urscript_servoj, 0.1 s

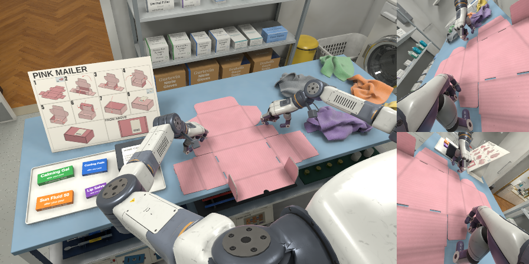R joints 47 36 -54 61 91 -55 -58, 631 -232 21, 2 4 -100, 47 88 5, 27, tips 16 18 107, 16 77 107, 6 43 74, -10 40 66, -21 39 60. L joints 54 28 -70 64 87 -45 -41, 633 99 21, 2 -4 -100, -46 88 -5, 28, tips 16 -17 106, 16 -77 107, 6 -44 74, -10 -41 66, -21 -39 60. Torso joints 821. Base. Camera -1 325 833, 64 -23 -74, -33 -94 1
servoj([0.8199, 0.6344, -0.9410, 1.0689, 1.5877, -0.9537, -1.0198]) # right
rq_move(182) # right
set_thumb([0.016, 0.018, 0.107]) # right
set_index([0.016, 0.077, 0.107]) # right
set_middle([0.006, 0.043, 0.074]) # right
set_ring([-0.010, 0.040, 0.066]) # right
set_little([-0.021, 0.039, 0.060]) # right
servoj([0.9473, 0.4846, -1.2246, 1.1203, 1.5144, -0.7814, -0.7220]) # left
rq_move(181) # left
set_thumb([0.016, -0.017, 0.106]) # left
set_index([0.016, -0.077, 0.107]) # left
set_middle([0.006, -0.044, 0.074]) # left
set_ring([-0.010, -0.041, 0.066]) # left
set_little([-0.021, -0.039, 0.060]) # left
set_torso([0.821])
set_base([0.000, 0.000, 0.0000])

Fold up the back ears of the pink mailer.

servoj([0.8195, 0.6031, -0.9374, 1.0098, 1.5930, -0.9484, -1.0601]) # right
set_ring([-0.010, 0.040, 0.065]) # right
servoj([0.9361, 0.4579, -1.2183, 1.0689, 1.5261, -0.7730, -0.7622]) # left
set_thumb([0.017, -0.016, 0.106]) # left
set_base([0.000, 0.000, 0.0001])
